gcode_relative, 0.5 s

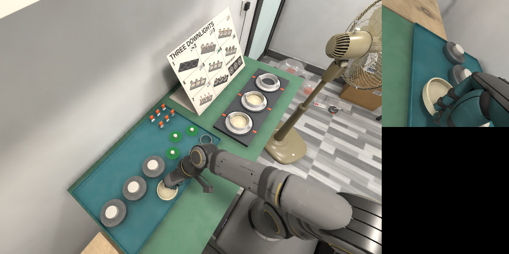R 386 125 49, 0 0 -100, 64 76 0, 0, tips 12 33 104, 20 43 106, 5 44 105. Base. Camera 234 185 688, 34 -38 -86, -80 -60 -5

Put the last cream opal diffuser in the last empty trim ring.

G91 G1 X-9.9 Y-88.6 Z42.4 A0.0 B1.7 C-15.0 S0.0
